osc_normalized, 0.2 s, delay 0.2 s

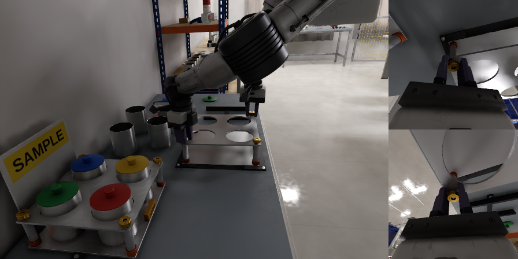R 212 -29 98, 0 0 -100, 96 -29 0, 22. L 477 172 100, 0 0 -100, -52 -85 0, 23. Base. Camera 421 908 471, 3 -91 -42, -100 0 -5

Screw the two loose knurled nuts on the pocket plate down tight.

[-0.003, 0.000, -0.001, 0.000, -0.001, -0.654, 1.00, 0.001, 0.002, -0.002, -0.003, 0.003, -0.657, 0.62, 0.000, 0.000, 0.000]
